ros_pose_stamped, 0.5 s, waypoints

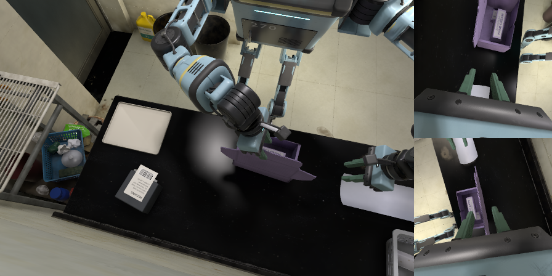R 587 45 294, 3 42 -91, 100 -5 1, 40. L 558 305 200, -2 -42 -91, -100 7 0, 35. Base. Camera 845 -9 941, -35 -16 -92, -28 96 -5
right_pose: {position: {x: 0.5866, y: 0.0448, z: 0.2940}, orientation: {x: -0.706, y: -0.674, z: -0.160, w: 0.147}}
right_gripper: {position: 0.0400}
left_pose: {position: {x: 0.5575, y: 0.3053, z: 0.2004}, orientation: {x: 0.667, y: -0.713, z: 0.149, w: 0.157}}
left_gripper: {position: 0.0346}
base: {forward: 0.0000, left: 0.0000, turn_left: 0.000}

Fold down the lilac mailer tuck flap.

right_pose: {position: {x: 0.5855, y: 0.0452, z: 0.2315}, orientation: {x: -0.705, y: -0.676, z: -0.163, w: 0.141}}
right_gripper: {position: 0.0090}
left_pose: {position: {x: 0.5572, y: 0.3054, z: 0.2004}, orientation: {x: 0.667, y: -0.713, z: 0.149, w: 0.157}}
